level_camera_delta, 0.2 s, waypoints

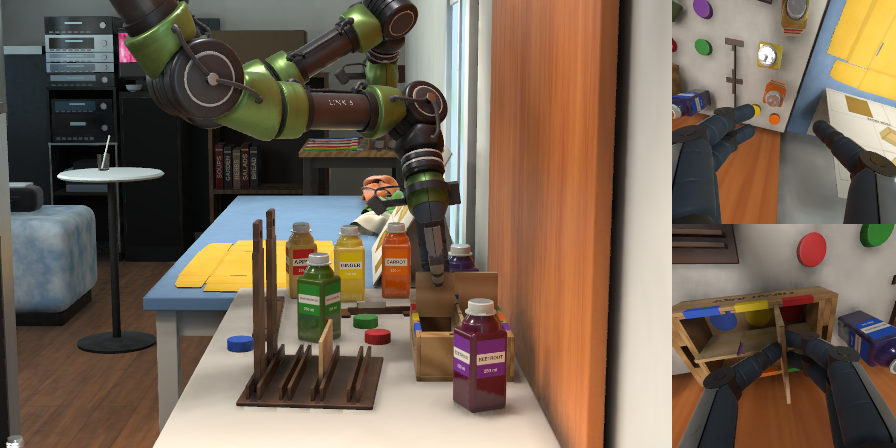R 145 307 1513, 14 98 14, 1 -14 99, 0, tips 0 -9 144, 12 7 146, -12 7 146. L 80 144 1909, 0 100 0, -15 0 99, 60, tips 0 39 146, 12 -38 147, -12 -38 147. Base. Camera 425, 0 15 99, 100 0 0

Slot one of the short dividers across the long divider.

R500504500t500524486i500477487m500476486 L500500500500500500501t500500499i500500500m500500500 B500500500
